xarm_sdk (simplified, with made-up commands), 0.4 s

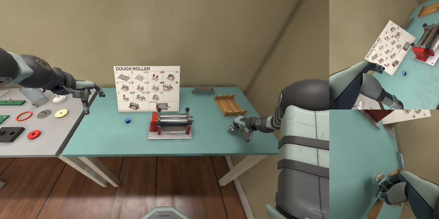R 537 -432 905, 11 -31 -94, 92 40 -2, 0, tips 13 32 104, 19 46 105, 5 44 106, -8 34 53. L 476 254 1173, 0 0 -100, -98 18 0, 81, tips 12 9 104, 20 -88 105, 5 -88 106, -8 -34 55. Base. Camera 136 -2 1479, 70 -1 -72, -2 -100 0
right.set_servo_cartesian([536.7, -432.3, 905.5, -178.8, 19.4, 113.8])
right.set_gripper_position(3)
right.move_thumb(13.3, 31.9, 104.3)
right.move_index(19.1, 45.9, 105.4)
right.move_middle(4.8, 43.7, 105.7)
right.move_ring(-8.1, 34.0, 52.7)
left.set_servo_cartesian([476.4, 253.5, 1172.6, 179.9, 0.2, -100.5])
left.set_gripper_position(850)
left.move_thumb(12.2, 9.2, 103.6)
left.move_index(20.1, -87.9, 104.5)
left.move_middle(5.4, -88.2, 105.8)
left.move_ring(-8.2, -33.7, 55.1)
base.move(0.0, 0.0, 0.0)

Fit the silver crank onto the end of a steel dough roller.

right.set_servo_cartesian([490.7, -386.6, 929.4, -165.3, -0.5, 126.5])
right.set_gripper_position(0)
right.move_thumb(13.8, 45.2, 99.6)
right.move_index(18.4, 38.8, 102.4)
right.move_middle(4.8, 36.6, 101.6)
right.move_ring(-8.1, 34.1, 49.8)
left.set_servo_cartesian([476.1, 254.2, 1172.5, 180.0, 0.2, -100.5])
left.move_thumb(12.3, 9.1, 104.2)
left.move_index(20.0, -87.9, 105.0)
left.move_middle(5.4, -88.1, 105.7)
left.move_ring(-8.2, -33.8, 55.1)
